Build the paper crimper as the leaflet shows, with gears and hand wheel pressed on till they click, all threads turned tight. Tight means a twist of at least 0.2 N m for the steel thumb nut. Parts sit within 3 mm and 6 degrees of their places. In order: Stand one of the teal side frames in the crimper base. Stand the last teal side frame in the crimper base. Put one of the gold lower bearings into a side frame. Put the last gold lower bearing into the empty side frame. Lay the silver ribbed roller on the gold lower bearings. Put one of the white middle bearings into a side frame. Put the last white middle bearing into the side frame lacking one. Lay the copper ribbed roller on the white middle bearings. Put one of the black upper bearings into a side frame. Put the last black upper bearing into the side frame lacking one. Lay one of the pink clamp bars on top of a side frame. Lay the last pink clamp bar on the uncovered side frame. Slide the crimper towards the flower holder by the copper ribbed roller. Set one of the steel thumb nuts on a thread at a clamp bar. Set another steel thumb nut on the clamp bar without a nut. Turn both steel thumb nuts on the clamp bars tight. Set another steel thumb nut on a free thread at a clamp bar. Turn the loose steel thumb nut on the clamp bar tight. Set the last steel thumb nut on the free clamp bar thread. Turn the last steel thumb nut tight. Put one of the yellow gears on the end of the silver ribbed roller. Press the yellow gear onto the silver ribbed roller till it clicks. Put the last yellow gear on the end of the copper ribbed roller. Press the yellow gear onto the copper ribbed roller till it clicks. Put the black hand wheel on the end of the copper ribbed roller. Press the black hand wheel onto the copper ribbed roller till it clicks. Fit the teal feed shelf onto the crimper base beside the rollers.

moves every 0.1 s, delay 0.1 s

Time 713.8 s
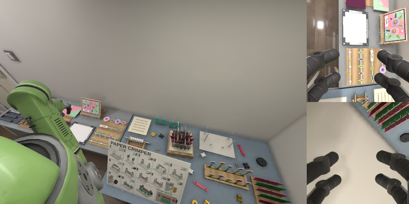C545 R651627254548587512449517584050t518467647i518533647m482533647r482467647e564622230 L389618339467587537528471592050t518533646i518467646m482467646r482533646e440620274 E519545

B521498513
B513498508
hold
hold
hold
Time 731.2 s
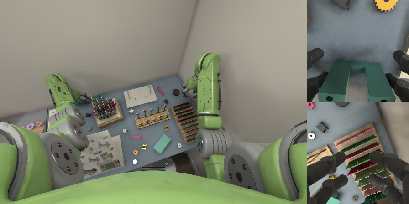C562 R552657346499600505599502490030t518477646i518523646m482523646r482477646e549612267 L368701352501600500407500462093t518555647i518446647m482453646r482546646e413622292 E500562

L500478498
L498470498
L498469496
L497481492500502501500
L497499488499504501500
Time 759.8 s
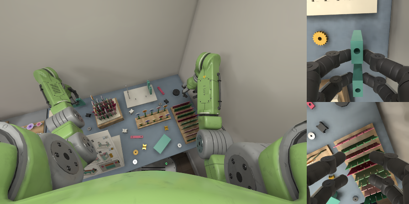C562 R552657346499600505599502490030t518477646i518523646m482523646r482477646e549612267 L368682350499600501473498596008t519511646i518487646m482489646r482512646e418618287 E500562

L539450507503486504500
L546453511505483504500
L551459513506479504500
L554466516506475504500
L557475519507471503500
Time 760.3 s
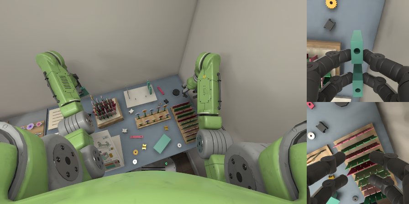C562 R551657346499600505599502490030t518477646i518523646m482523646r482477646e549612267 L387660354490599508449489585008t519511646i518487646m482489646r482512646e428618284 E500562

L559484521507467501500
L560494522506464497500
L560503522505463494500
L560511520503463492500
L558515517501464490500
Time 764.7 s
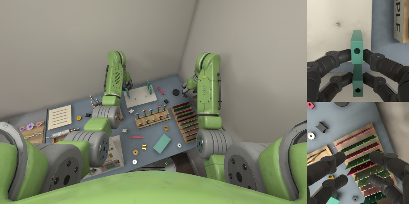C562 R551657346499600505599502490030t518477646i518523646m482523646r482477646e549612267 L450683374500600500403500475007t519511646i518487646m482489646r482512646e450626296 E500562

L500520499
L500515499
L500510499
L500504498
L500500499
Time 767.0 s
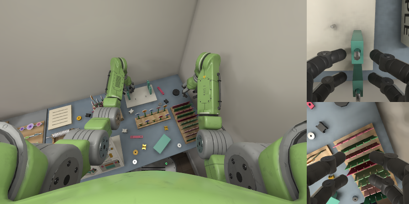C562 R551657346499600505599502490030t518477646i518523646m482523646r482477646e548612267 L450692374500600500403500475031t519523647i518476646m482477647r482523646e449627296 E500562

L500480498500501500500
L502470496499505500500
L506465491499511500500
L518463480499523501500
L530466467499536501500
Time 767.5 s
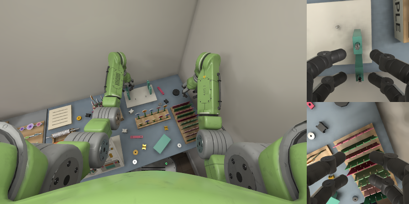C562 R551657346499600505599502490030t518477646i518523646m482523646r482477646e549612267 L452680372500600500402500483031t519523647i518476646m482477647r482523646e450626295 E500562

L537473459498545501500
L540480455497548501500
L541487454497549501500
L540491454496550501500
L539495455495550500500
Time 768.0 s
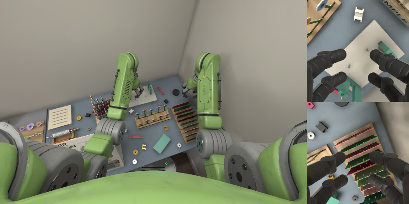C562 R551657346499600505599502490030t518477646i518523646m482523646r482477646e548612268 L472667350497600499423498563031t519523647i518476646m482477647r482523646e457626277 E500562

L539498456495550499500
L538502458495549498500
L536504460495549497500
L535507461494549496500
L535510463494549494500
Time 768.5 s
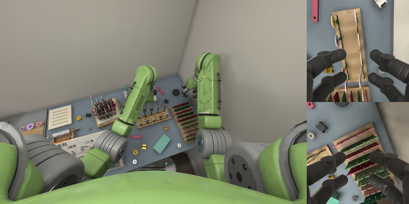C562 R551657346499600505599502490030t518477646i518523646m482523646r482477646e548612268 L490667330496600495493505600031t519523647i518476646m482477647r482523646e459624267 E500562

L533515467494548493500
L532519469494548492500
L531526472494547491500
L530533475494546490500
L525540481496541490500
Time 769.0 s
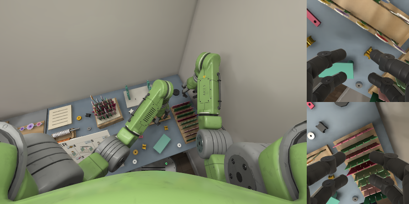C562 R551657346499600505599502490030t518477646i518523646m482523646r482477646e548612268 L510678312500599485579509561031t519523647i518476646m482477647r482523646e462626262 E500562

L519545487497535490500
L512542493498524493500
L506535497499513495500
L501525499500505497500
L499517499
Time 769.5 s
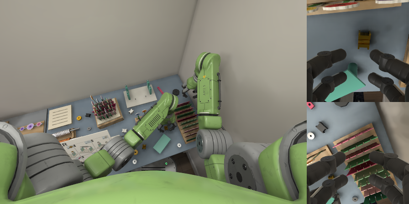C562 R551657346499600505599502490030t518477646i518523646m482523646r482477646e548612268 L517697307503598479598501518031t519523647i518476646m482477647r482523646e464631263 E500562

L499508500
hold
hold
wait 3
L499500499
hold
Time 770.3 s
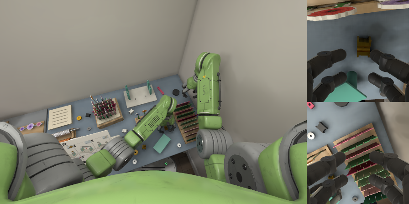C562 R551657346499600505599502490030t518477646i518523646m482523646r482477646e548612268 L517702307504598479598500518031t519523647i518476646m482477647r482523646e464632263 E500562

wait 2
L502502502
L505506504
L505510504
L503512502
L501511500
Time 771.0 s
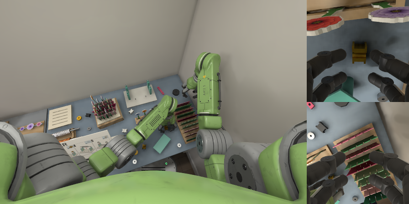C562 R551657346499600505599502490030t518477646i518523646m482523646r482477646e548612268 L519706309504598479598500517031t519523647i518476646m482477647r482523646e466633265 E500562

L500510499
L499506499501500500500
hold
Lt500501500
hold
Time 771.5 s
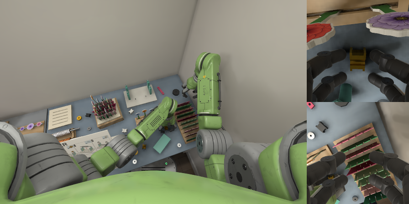C562 R551657346499600506599502490030t518477646i518523646m482523646r482477646e548612268 L519708309504598480598500517030t519523646i518477646m482477647r482523646e466633265 E500562

Lt500491500i500509500
L499501499t500483500i500508502
Lt500485500i500507502
Lt500495501i500500502
Lt500497500i501499502
Li501499501
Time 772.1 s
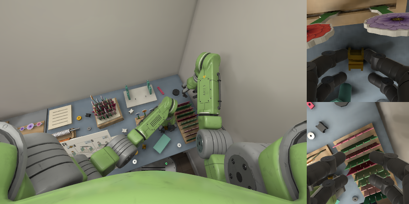C562 R551657346499600505599502490030t518477646i518523646m482523646r482477646e548612268 L520708310504598481598500517017t518513649i518480648m482477647r482523646e466633265 E500562

Li501498502
Li501496502
Lt500498499i501495502
Li501494502
Li501493502
Li501491502
Li501490502
Li501489502
L497502498t500498500i501488503
L497501498t500499500i501487503
Li501488503
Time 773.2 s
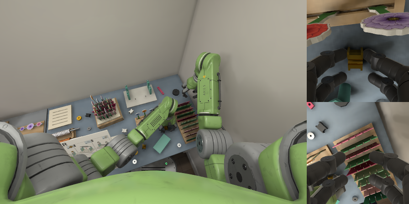C562 R551657346499600505599502490030t518477646i518523646m482523646r482477646e548612268 L520707310503598480598500517020t518513649i518477649m482477647r482523646e466633265 E500562

Lt500494497i500509498
hold
Lt500495498i500509498
Lt500497499i500507499
Li500506499
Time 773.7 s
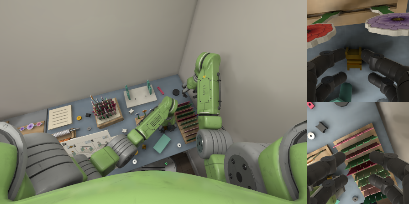C562 R551657346499600505599502490030t518477646i518523646m482523646r482477646e548612268 L520707309503598480598500517017t518511647i518477649m482477647r482523646e467633265 E500562

Lt500498500i500511498
Lt500501499i500516496
Lt500504499
Lt500505498
Lt500502498i500512497
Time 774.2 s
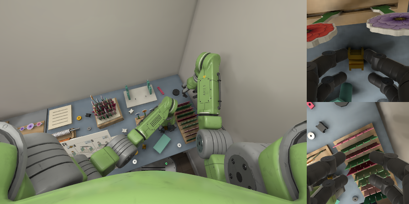C562 R551657346499600505599502490030t518477646i518523646m482523646r482477646e548612268 L519708309503598480598500518017t518516648i518483648m482477647r482523646e466633265 E500562

Lt500497498i500511497
Lt500491498i500511496
Lt500486498i500512496
Lt500482498
Lt500483498i500513496
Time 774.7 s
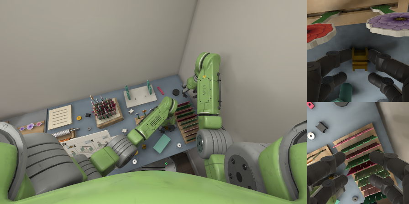C562 R551657346499600505599502490030t518477646i518523646m482523646r482477646e548612268 L519708309503598480598500518016t518518647i518486648m482477647r482523646e466633265 E500562

hold
hold
hold
R501493499 L497492498
R502487500e501500504 L498482498499498501500
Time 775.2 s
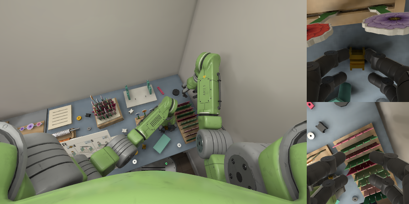C562 R551656346499600505599502490030t518477646i518523646m482523646r482477646e548612268 L519706309504598480598500517016t518514650i518482650m482477647r482523646e466633265 E500562

R502486499 L500470498500492502500
R502490499 L500463496501483503500
R501494498 L500457499501470505500
L498455504501459507500
R499499499 L495457513501454508500
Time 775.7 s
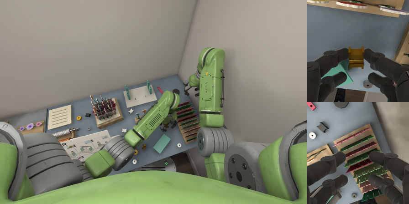C562 R553652346498600506599502490030t518477646i518523646m482523646r482477646e549611269 L519687310505599483583505556016t518513650i518482650m482477647r482523646e464630263 E500562

L491461521500452507500
L488466529501451507500
L486470535501452507500
L483476540502452506500
L482480544503452505500
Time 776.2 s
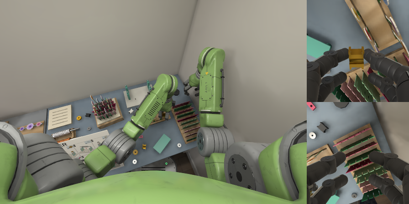C562 R553652346499600505599502490030t518477646i518523646m482523646r482477646e549611269 L514671323505599489517510598016t518513650i518482650m482477647r482523646e466626268 E500562

L480486547504453505500
L478489551504453504500
Re500501501 L477495554505453504500e502486528
L477499556506452503500
L477504556508452502500
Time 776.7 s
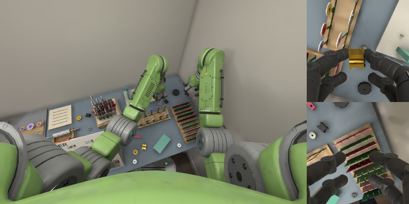C562 R553653346499600506599502490030t518477646i518523646m482523646r482477646e549612269 L501667354502600500429501570016t518513650i518482650m482477647r482523646e468621285 E500562

L476509556509453501500
L478513554509454500500
L480517549510457499500
L484519539510463498500
L488518529509469498500
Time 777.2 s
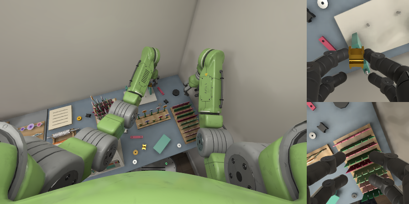C562 R553653346499600505599502490030t518477646i518523646m482523646r482477646e549612268 L490674381495599514400496497016t518513650i518482650m482477647r482523646e468619299 E500562

L493516517507478498500
L497515508505486498500
L499515502503493499500
L500513499
L501507498
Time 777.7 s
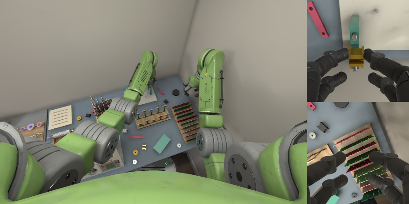C562 R553653346499600506599502490030t518477646i518523646m482523646r482477646e549612268 L488683387493598519404499473016t518513650i518482650m482477647r482523646e468620301 E500562

hold
L500499499
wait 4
R499499498
hold
hold
hold
L500498498504500501500
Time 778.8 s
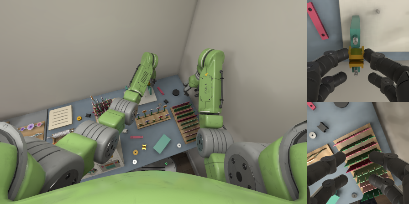C562 R552653346499600505599502490030t518477646i518523646m482523646r482477646e549612268 L488683387493598520404499473016t518513650i518482650m482477647r482523646e468620301 E500562

L501498498507499502500
L501498497508499503500
L500498497506499503500
L500498498504500502500
L500499499
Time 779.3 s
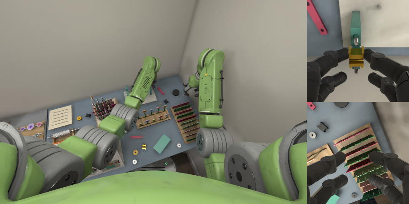C562 R552653346499600505599502490030t518477646i518523646m482523646r482477646e549612268 L489683386489595530404498472016t518513650i518482650m482477647r482523646e468624295 E500562

hold
hold
L499501499
L499504499
L499505499
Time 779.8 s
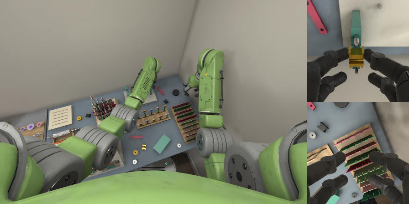C562 R552653346499600505599502490030t518477646i518523646m482523646r482477646e549612268 L489683386489595530404498472016t518513650i518482650m482477647r482523646e468625295 E500562

L500504499
L500502499
hold
hold
L499499499
